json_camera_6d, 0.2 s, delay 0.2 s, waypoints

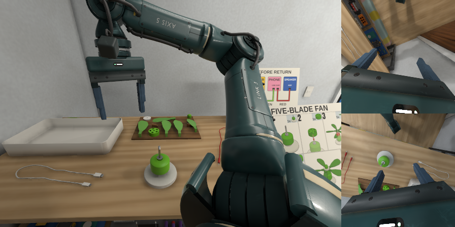R -116 -8 327, 1 93 37, -88 18 -44, 80. L -484 124 67, 0 91 41, -57 34 -75, 110. Base. Head -55 24. Camera 428, 0 -91 -41
{"right": {"position": [-0.116, -0.008, 0.327], "rotation": [0.478, 0.320, -0.818, -0.879, 0.183, -0.441], "gripper": 0.080}, "left": {"position": [-0.484, 0.124, 0.067], "rotation": [0.822, 0.235, -0.518, -0.569, 0.339, -0.749], "gripper": 0.110}, "base": [0.000, 0.000, 0.000], "head": [-0.965, 0.424]}

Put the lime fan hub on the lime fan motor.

{"right": {"position": [-0.109, -0.010, 0.443], "rotation": [-0.071, 0.323, -0.944, -0.997, -0.048, 0.059], "gripper": 0.080}, "left": {"position": [-0.484, 0.124, 0.067], "rotation": [0.822, 0.234, -0.518, -0.569, 0.338, -0.750], "gripper": 0.110}, "base": [0.000, 0.000, 0.000], "head": [-0.963, 0.424]}
